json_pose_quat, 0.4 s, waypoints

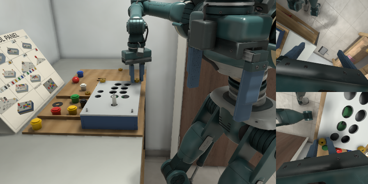R 289 -238 83, 0 0 -100, 100 7 0, 29. L 335 290 256, 0 0 -100, 0 100 0, 110. Base. Camera 546 537 401, -29 -86 -42, -95 32 -1
{"right": {"position": [0.289, -0.238, 0.083], "rotation": [0.000, -0.680, -0.733, -0.001], "gripper": 0.029}, "left": {"position": [0.335, 0.290, 0.256], "rotation": [0.000, 0.000, -1.000, 0.000], "gripper": 0.110}, "base": [0.000, 0.000, 0.000]}

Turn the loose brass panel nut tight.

{"right": {"rotation": [0.002, -0.290, -0.957, -0.001]}, "left": {"position": [0.335, 0.289, 0.256]}}
